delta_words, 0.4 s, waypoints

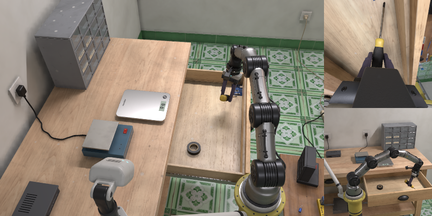R 242 1113 1063, -16 96 -23, 81 -1 -59, 33. Camera 1215, -4 74 67, 100 6 0

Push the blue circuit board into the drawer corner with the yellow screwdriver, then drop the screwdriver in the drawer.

R left 17 down 37 near 22 tipaway 13 cw 1 tipright 10 close 33
